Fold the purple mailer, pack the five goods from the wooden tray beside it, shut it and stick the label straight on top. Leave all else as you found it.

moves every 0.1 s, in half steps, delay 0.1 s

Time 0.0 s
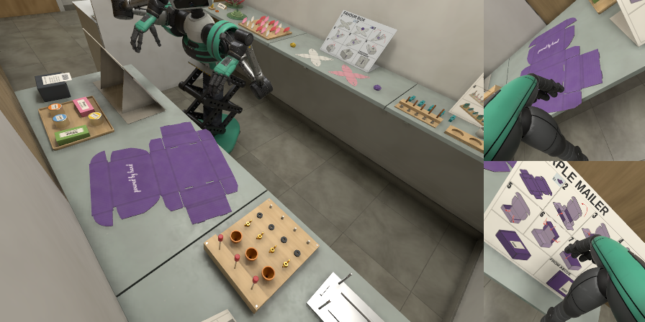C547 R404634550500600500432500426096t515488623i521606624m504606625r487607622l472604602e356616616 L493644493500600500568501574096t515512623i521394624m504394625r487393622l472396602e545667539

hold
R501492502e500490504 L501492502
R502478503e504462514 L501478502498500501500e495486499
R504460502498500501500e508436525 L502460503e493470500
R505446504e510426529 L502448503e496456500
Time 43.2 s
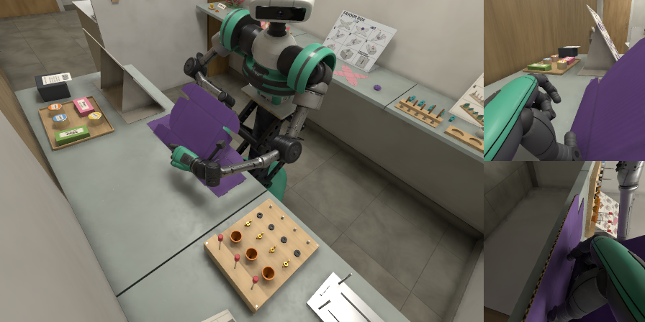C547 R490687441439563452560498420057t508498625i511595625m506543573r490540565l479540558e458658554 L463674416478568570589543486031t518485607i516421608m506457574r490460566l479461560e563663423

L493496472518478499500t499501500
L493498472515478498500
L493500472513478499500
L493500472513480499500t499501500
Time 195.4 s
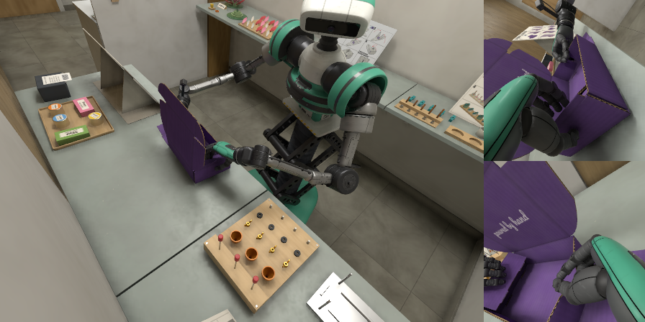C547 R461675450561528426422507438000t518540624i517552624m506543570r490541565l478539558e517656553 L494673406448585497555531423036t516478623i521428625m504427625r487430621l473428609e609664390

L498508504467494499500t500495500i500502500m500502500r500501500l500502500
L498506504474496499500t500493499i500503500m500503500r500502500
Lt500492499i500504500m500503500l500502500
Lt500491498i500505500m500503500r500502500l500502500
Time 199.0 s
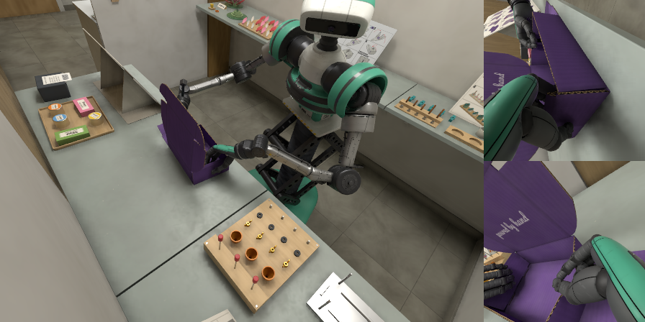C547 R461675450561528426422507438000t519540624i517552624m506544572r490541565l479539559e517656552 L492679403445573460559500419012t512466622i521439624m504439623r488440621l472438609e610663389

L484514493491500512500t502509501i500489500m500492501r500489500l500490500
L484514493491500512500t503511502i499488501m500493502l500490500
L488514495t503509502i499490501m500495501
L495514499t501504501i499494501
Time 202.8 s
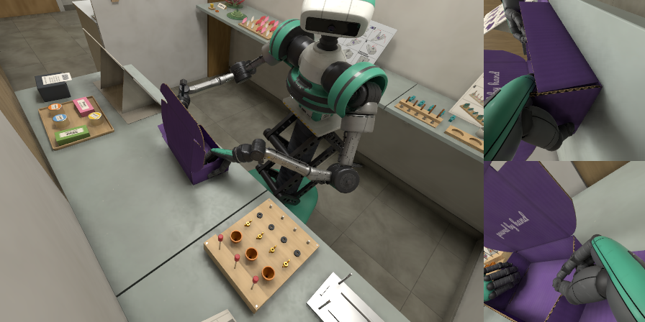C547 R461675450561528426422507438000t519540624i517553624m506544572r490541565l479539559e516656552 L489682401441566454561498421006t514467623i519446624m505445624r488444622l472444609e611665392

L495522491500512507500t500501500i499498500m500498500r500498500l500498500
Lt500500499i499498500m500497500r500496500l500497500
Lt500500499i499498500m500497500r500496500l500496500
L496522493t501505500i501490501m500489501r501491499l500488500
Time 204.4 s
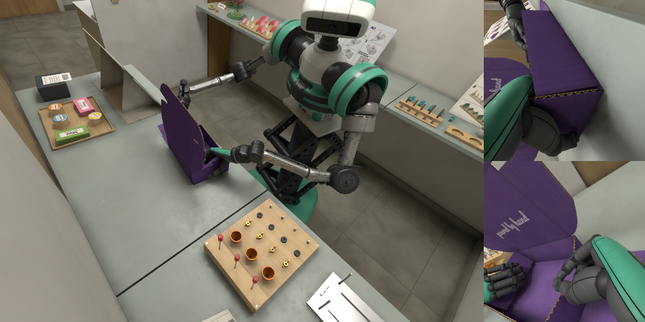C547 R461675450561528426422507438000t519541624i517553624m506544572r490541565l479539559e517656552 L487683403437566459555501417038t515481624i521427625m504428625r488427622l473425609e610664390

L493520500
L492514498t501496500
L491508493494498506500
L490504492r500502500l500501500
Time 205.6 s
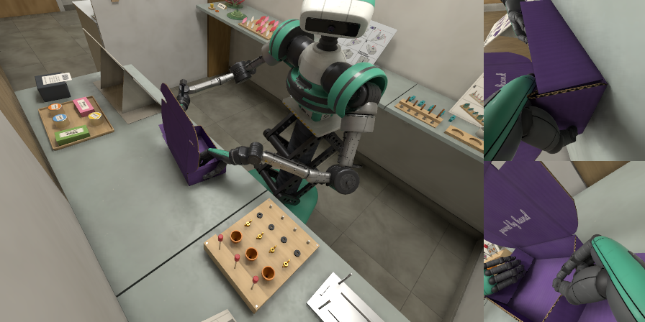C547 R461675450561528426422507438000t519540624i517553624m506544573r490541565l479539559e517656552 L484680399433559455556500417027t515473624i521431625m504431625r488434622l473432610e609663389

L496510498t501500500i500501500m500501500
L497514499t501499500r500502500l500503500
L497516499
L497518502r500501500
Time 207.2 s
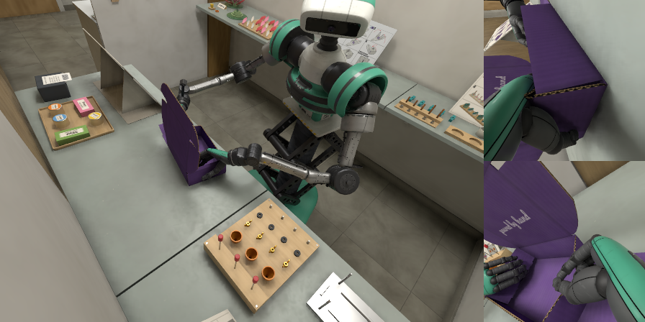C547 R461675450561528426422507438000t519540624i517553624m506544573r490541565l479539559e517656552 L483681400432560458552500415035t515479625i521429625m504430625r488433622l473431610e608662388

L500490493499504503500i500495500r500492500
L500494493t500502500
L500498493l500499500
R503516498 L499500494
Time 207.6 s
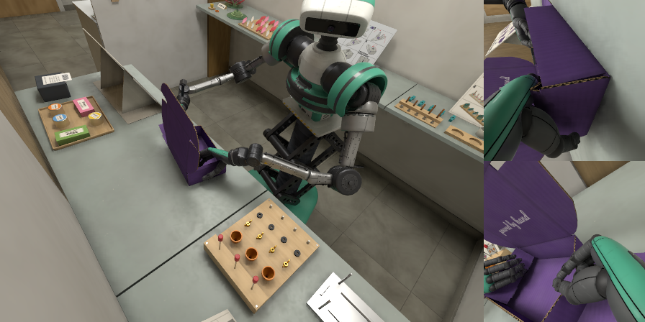C547 R461675450561528426422507438000t519540624i517553624m506544573r490541565l479539559e517656552 L483679399430559460550500414045t515483624i521422625m504424625r488423622l473422610e609661386

L497500490
R503518498 L496500486i500502500
L496502489
L496504493i500503500
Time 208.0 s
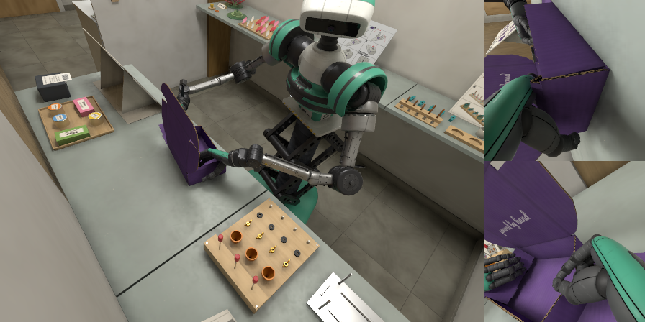C547 R461675450561528426422507438000t519540624i517553624m506544573r490541565l479539559e517656552 L483678397430559459550500414045t515483624i521422625m504424625r488423622l472422610e609660385

L495504496
L495506496
L496510498i500502500
L497518499
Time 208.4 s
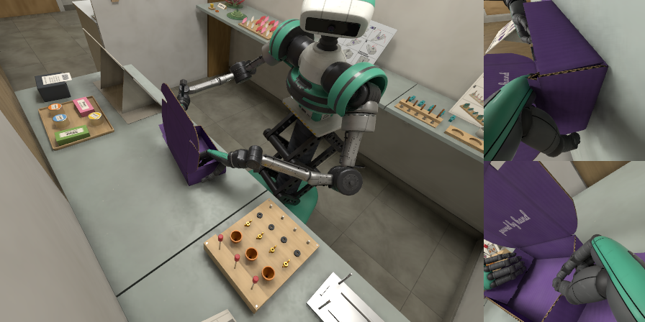C547 R461675450561528426422507438000t519540624i517553624m506544573r490541565l479539559e517656552 L483679396430559459550500414044t515483624i521423625m504424625r488423622l472422610e609660385

L497524499
L497528499
L496526500i500499500
L494526501
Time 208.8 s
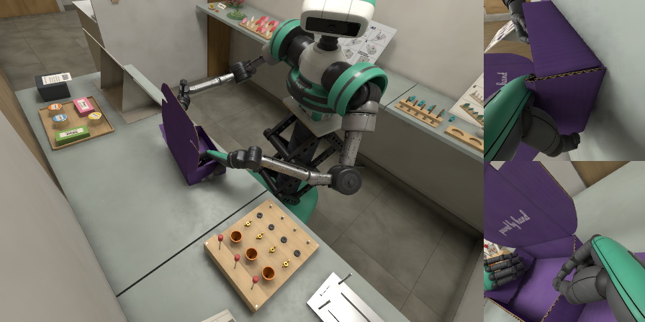C547 R461675450561528426422507438000t519541623i517553624m506544573r490541565l479539559e517656552 L483680397431560460551501414044t515483624i521425625m504424625r488423622l472422610e608660385

L493524504
L493524504
L493522504
L493520504
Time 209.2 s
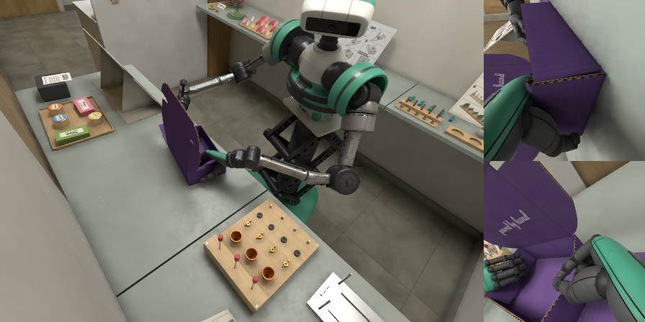C547 R461675450561528426422507438000t520541623i517553624m506544573r490541565l479539559e517656552 L482681398431561460551501414044t515483624i521424625m504424625r488423622l472422610e607661386

L493520504
L493518504
L495518503
hold
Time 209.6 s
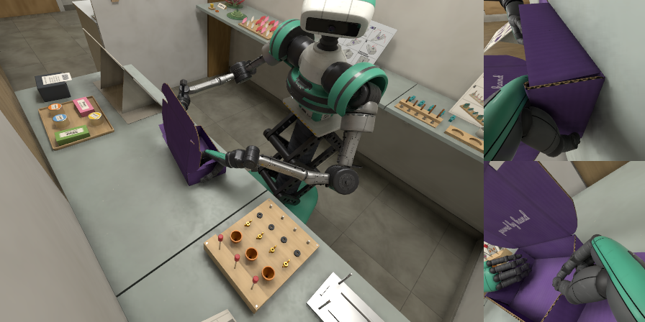C547 R461675450561528426422507438000t520541623i517553624m506544573r490541565l479539559e517656552 L481682399431560460550501413044t515483624i521424625m504424625r488423622l472422610e607661387

hold
L496516500
Li500503500m500502500r500503500l500501500
L497510499i500505500m500504500r500505500l500503500
L500504496i500505500m500504500r500505500e508510509
L500498493i500505500m500504500r500506500l500503500e509508507
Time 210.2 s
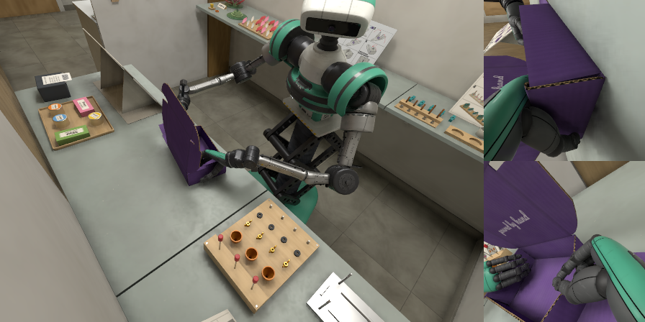C547 R461675450561528426422507438000t520541623i517553624m506544573r490541565l479539559e517656552 L481682399431561461550501413041t515483624i521427625m504427625r488427622l472424610e607661387

L500494493i500505500m500504500r500506500l500503500
R502516496 L500496493i500505500m500504500r500506500l500504500
L500500493i500499500m500504500r500506500l500504500
L500502493i500499500m500504500r500506500l500504500
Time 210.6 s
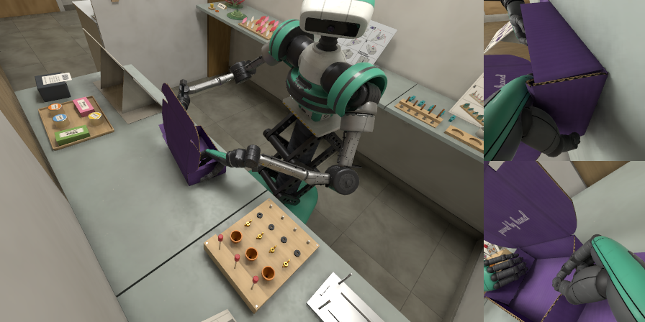C547 R461675450561528426422507438000t519540624i517552624m506544572r490541565l479539559e517656552 L482680398430559459551500414036t515483624i521432626m504432625r488435622l472428610e608661387

L500502493m500504500r500506500l500505500
L500502493m500504500r500506500l500505500
L501504495m500504500r500506500l500506500
L500504496t500497500i500501500m499500500r500501500
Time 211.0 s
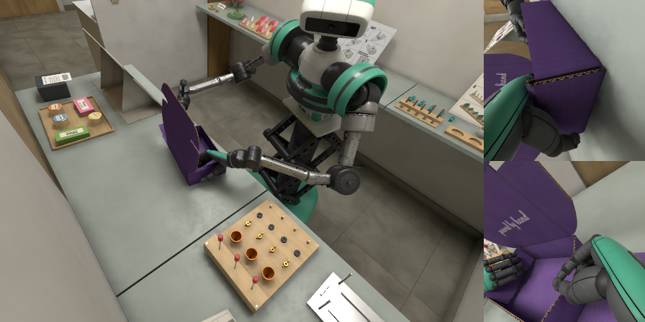C547 R461675450561528426422507438000t519540624i517552624m506544572r490541565l479539559e517656552 L482680397430559459551500414034t515483624i521431626m504436625r487442622l472435610e608661386

Lt501488498i500506498m500501499r500496499
Lt502475495i499512497m500504498r500496499
Lt503466488i499518494m500508496
L499508498t503472489i499516495m500508497r500503499
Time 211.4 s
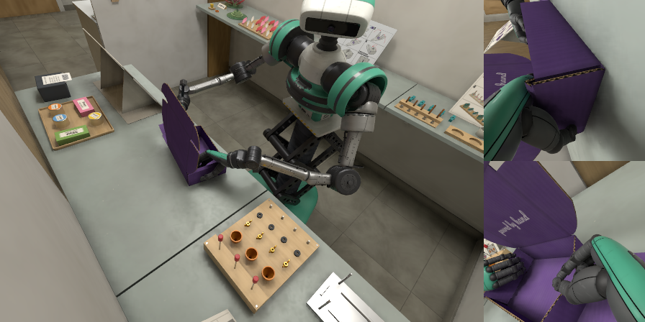C547 R461675450561528426422507438000t519540624i517552624m506544572r490541565l479539559e517656552 L482680397431559459551500414017t516470623i521437624m504439624r487439621l472437610e608661386

L500514500t503471488i500514496m500509498l500501500
L498518501r501504499l500504500
L498522501t503470487i500511497m501508499r501503499l500506500
L498528501t503469486i499512496m501509498l500506500
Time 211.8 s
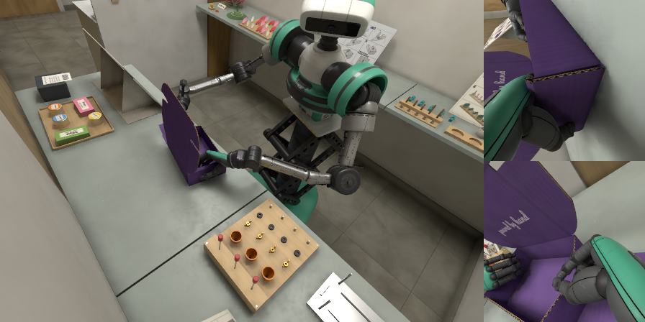C547 R461675450561528426422507438000t519541624i517553624m506544573r490541565l479539559e517656552 L483680396432559458552500415007t516466622i521445623m504444623r488442620l472440610e608661387

L499532498i499514495
hold
L497532499498504501500i500513494m500508496
hold
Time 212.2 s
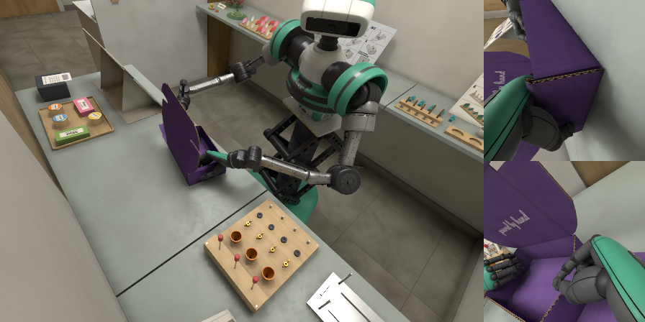C547 R461675450561528426422507438000t520541623i517553625m506544573r490541565l479539559e517656552 L483680396432560458552500415006t514467623i520446624m504445624r488443620l472444610e608661387

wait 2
L496528498t505472487i500511495m501507497
L496526498t504477491i500508497m500506498r499500500
L497526499497504502500t503481493i501506497m500505498r499499501
L497526499493504500500t503484495i501505498m500504499
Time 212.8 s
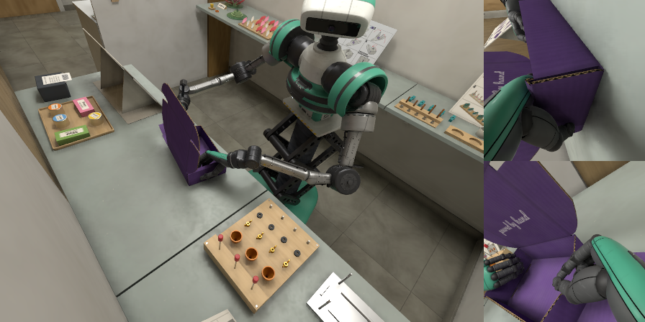C547 R461675450561528426422507438000t520541623i517553625m506544573r490541565l479539559e517656552 L483681396432560458552499415007t514467623i520445623m504445624r488443620l472444610e608661387

L497526499492504498500t503486496i501504499m501503499
L497526499492504498500t503488496i500503499
L496526500492504498500t503489497m500503499r500501500
L496524500492504498500t503490497
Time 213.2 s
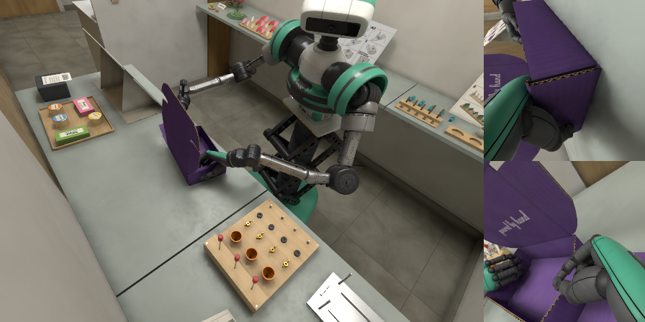C547 R461675450561528426422507438000t520541623i517553624m506544573r490541565l479539559e517656552 L483681396433559456552494415008t513467623i521444624m504444625r487442621l472444610e607661387

Li500503499
Lm500502499
Lt503490498
Lt503491498i500502499
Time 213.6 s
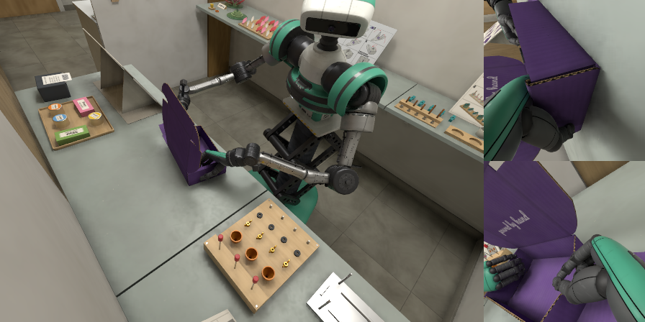C547 R461675450561528426422507438000t520541623i517553624m506544573r490541565l479539559e517656552 L483681397434559455551491414008t513468623i521444624m504445624r487443621l472444610e606661387

hold
hold
Li500502500
hold
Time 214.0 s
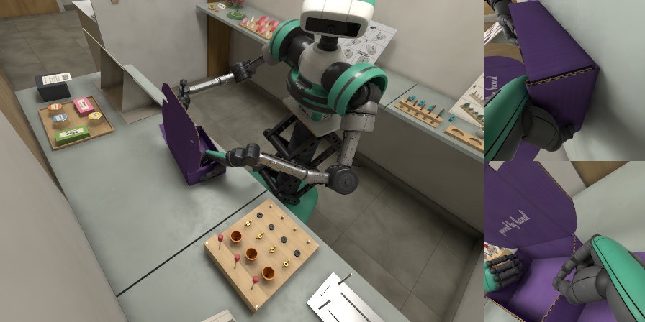C547 R461675450561528426422507438000t520541623i517553624m506544573r490541565l479539559e517656552 L483681397434560455551491414009t513468623i521444624m504445624r487443621l472444610e606661387

hold
L497522499
L497524499497500502500
L497524499496500500500
L497526499496502500500
hold
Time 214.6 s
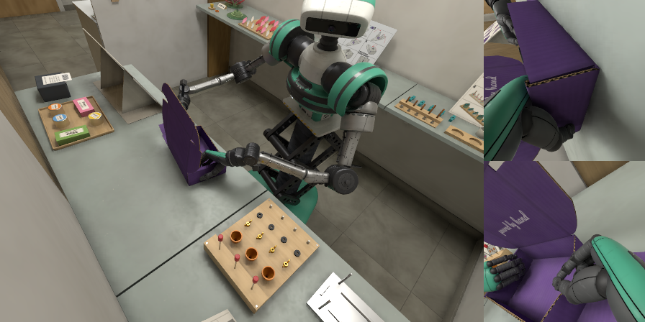C547 R461675450561528426422507438000t520541623i517553624m506544573r490541565l479539559e517656552 L483682397434560454551490415009t513468623i521444624m504445624r487443621l472444610e606661387

L497528499496502500500
hold
hold
L498526497
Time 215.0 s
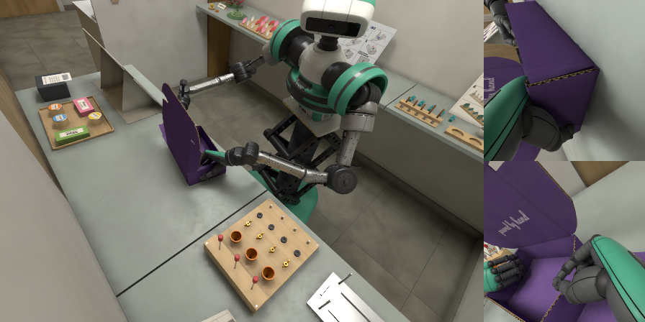C547 R461675450561528426422507438000t520541623i517553624m506544573r490541565l479539559e517656552 L483682397435560453551489415009t513469623i521444624m504445624r487443621l472444610e605661387

hold
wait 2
L498518497502502508500t502495499i500501500m500501500
L498510497509502511500t499500500i500501500m500501500
L498504497510502513500t500501500i500499500m500499500r500499500l500499500
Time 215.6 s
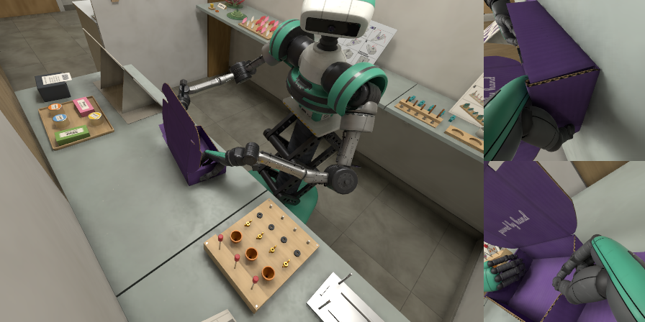C547 R461675450561528426422507438000t520541623i517553624m506544573r490541565l479539559e517656552 L483682397434560455551491414010t513469623i521444624m504445625r487443621l472444610e606661387

L498494497511502510500t500501500i500498500m500498500r500498500l500498500
L504476502510502501500t500502500i500497500m500497500r500497500l500497500
L511454507511500491500t500502500i500497500m500497500r500496500l500496500
L514438512514500480500t501508500i500489500m500488500r500490500l500489500
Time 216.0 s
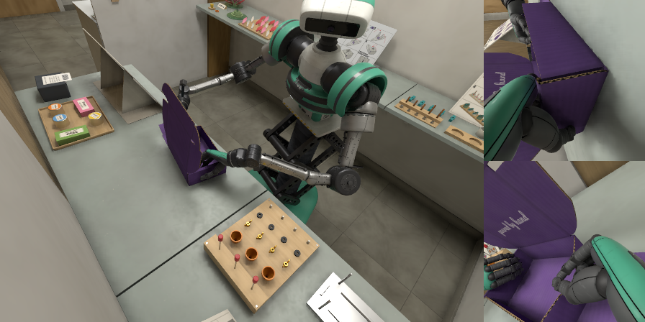C547 R461675450561528426422507438000t520540624i517552624m506544572r490541565l479539559e517656552 L484678397433563460551499414015t513472624i521442624m504442625r487441621l472442610e608660386

L512436516518500471500t502513501i500484501m500483501r500484501l500482500
L504436519521500465500t502517501i500480501m500479501r500481501l501482500
L496440525524500458500t501518500i500481500m500481500r500486501l501481500
L479458543526500457500t500511500i500487500r500487500
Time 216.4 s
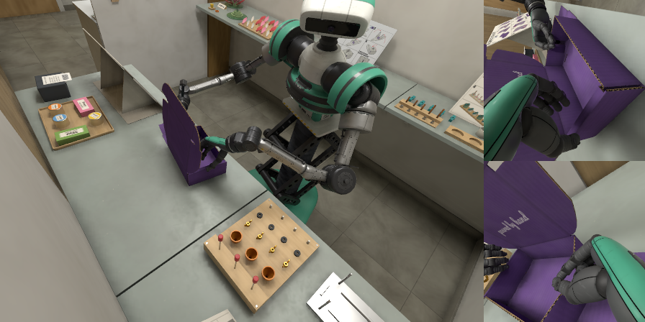C547 R461675450561528426422507438000t520541624i517552624m506544572r490541565l479539559e517656552 L486665401449580470551500414050t515487625i521423625m504422626r487422622l472422610e600655382

L460482558526502457500t500504500
L449510563525502455500l500497499
L449530555523500456500
L457560533524500458500
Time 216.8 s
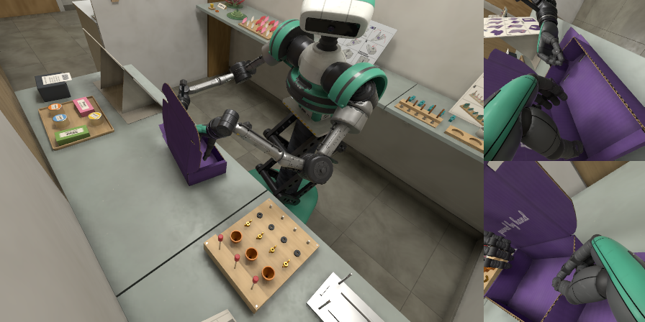C547 R461675450561528426422507438000t520540624i517552624m506544572r490541565l479539559e517656552 L480664414477596486550500414066t515494625i521413625m504413625r487412622l473412610e578648387

L466584506523500463500
L481582495515498475500
L491566496507498489500
L496554498
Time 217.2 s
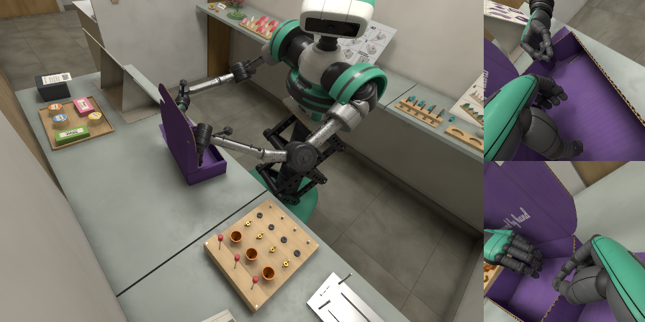C547 R461675450561528426422507438000t520540624i517552624m506544572r490541565l479539559e517656552 L475678417500600500551500414066t515494625i521413625m504413625r487412622l473413610e566644395

L498548497
L498530497
hold
Lm500499501
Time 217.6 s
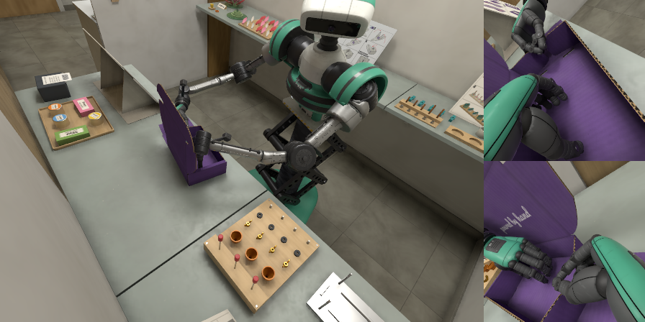C547 R461675450561528426422507438000t520541624i517553624m506544573r490541565l479539559e517656552 L475684417499600500551500414066t515495624i521413625m504413625r487412622l473413610e566646397

hold
R502512499
R506488506500512500500 L500520496500500496500t500498500
R506462518498522504500 L499520494502500492500
R495448538500522507500t497496501i500502501m500500502r500500501l500500501 L499520494504500491500m500498501
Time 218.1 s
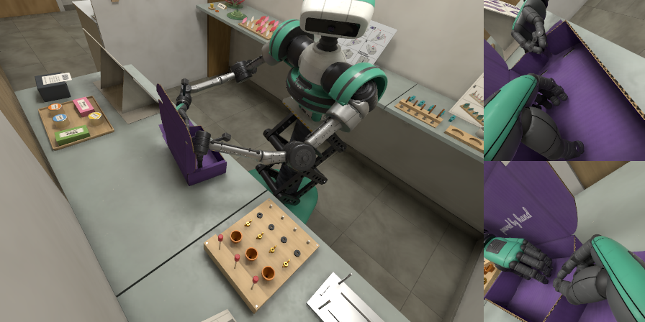C547 R462674451557528423419507442000t517539624i516556625m506544573r490541565l479539559e518656554 L474684417501600501551500414067t516495624i521413625m504414625r487412622l473413610e566646397

R476452558504518511500i500502500e506464566 L500520496504500491500t499498500
R462464573511512514500m500500501 L500520496502500492500t498498500m500498502
R457474576514506515500 L500522496502500492500
R469484551509502511500 L501522495t498497500
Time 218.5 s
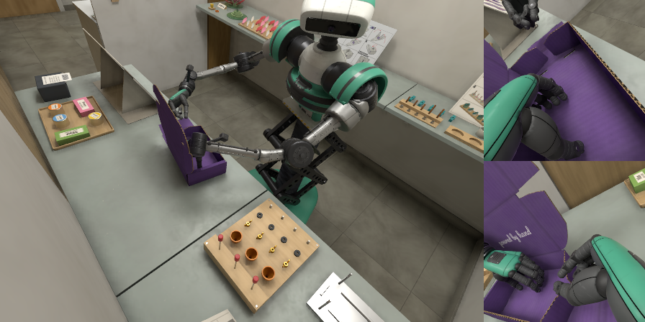C547 R456664464544537418412501453000t515537625i516557625m506544574r490541566l479539560e520650568 L474684417505600504550501414067t516495624i521413625m504413624r487412622l473413610e563644398

hold
R496502500 Lm500497502
R496502498
Lt497497500
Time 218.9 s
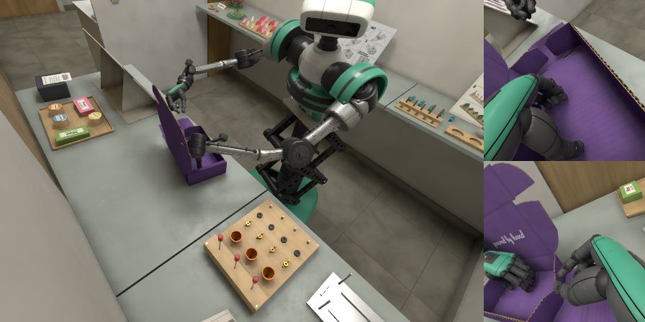C547 R454663468543540419412499453000t515537625i516557625m506544574r490541566l479539560e520647572 L474684416505600505551501414066t516494624i521413625m504413625r487412622l473412610e563643398

Lt497497500m499497502
Rt500495501i499507502
Rt499480502i498523503
Rt500464501i499537501 Lt497496500m499497503
Rt500460498i500538497 Lt496496500
Rt501470496i501525495 L501522497499500494500
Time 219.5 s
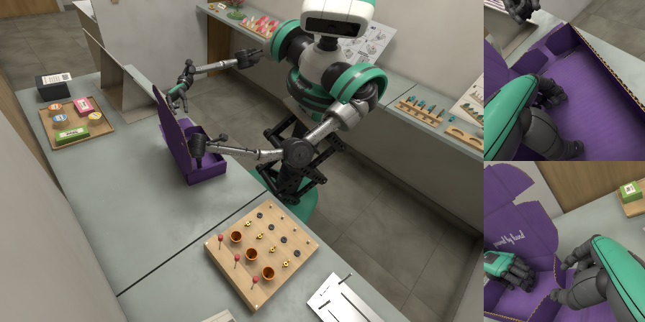C547 R454663468543540419412499453030t515518627i515580628m506544574r490541566l479539560e520647572 L474684416505600505551502414066t515494624i521413625m504413625r487412622l473412610e563643398

Lm499496502
Lt499499500
L502524496497500495500t500499500m499495502
Lt501500500
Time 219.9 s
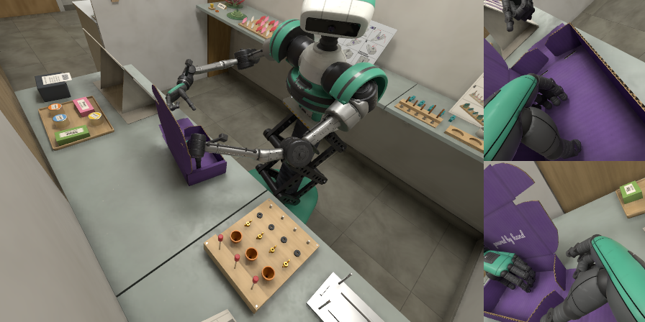C547 R454663468543540419412499453069t515488623i516601625m506544574r490541566l479539560e520647572 L474684417505600506550502414064t513492624i521413625m504414625r487412622l473412610e562643399

hold
R495506499503494505500t499510501i499496500 Lt501501500m499495502
R489512504507480519500t499515501i499490500 Lt502501500
R485518506511468531500t500515499i500491500 Lt502502500m499494502
R482518506512464537500t500512492i500494498
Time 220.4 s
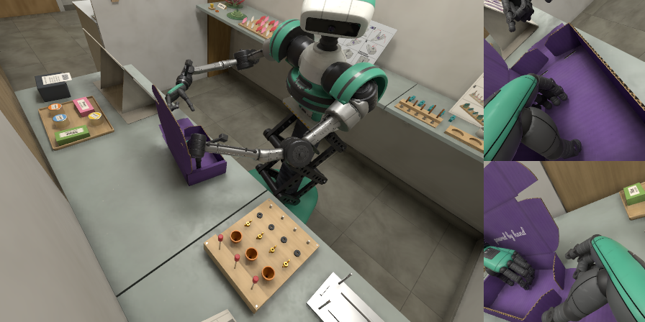C547 R453664469545545423415495448058t515497624i515595627m506544574r490541566l479539560e519648570 L474684416505600505550502413064t513492624i521413625m504413625r487412622l473412610e562643399

R483520507512462537500t501513484i500493490 Lt503502500
R483520507514462536500t501509485i501489482
R485518506513464534500t500508497i500492495m500500499 Lt503502500
R485518506511464535500t499499500i500502499m500499500 Lt502502500m499493502
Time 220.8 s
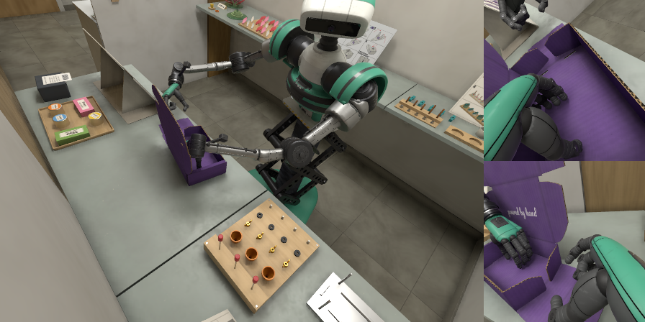C547 R450669472549565443439479424032t516515609i516580613m506544574r490541566l479539560e511647559 L474684416505600505550502413065t515493624i521413625m504413625r487412622l473412610e563643399

R487520505512464537500t499500498i500499495m500499500
R487520505512464537500t500506498i501491495m500500499r500500499l500500499
R488520507514464536500t501516497i502482494m500500497r500500497l500500497 Lt501502501
R488520507514462536500t501499499i500501500m500501500r500499500l500499500
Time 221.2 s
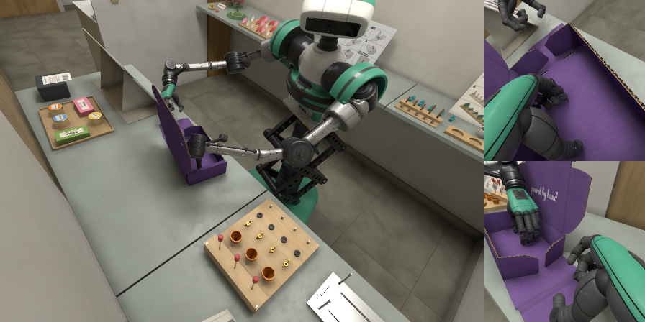C547 R448673474544580459464474411028t515517609i516577610m506543574r490541566l479539559e507644554 L474684416505600506550502413065t515493624i521413625m504413625r487412622l473412610e563643398

R488520507514462536500t501495498i500506498l500500501
R490522506512464537500t500491499i499510498m500500502r500500502 Lm499493502
R490522506511464535500 Lm499492502
R491522508513464534500
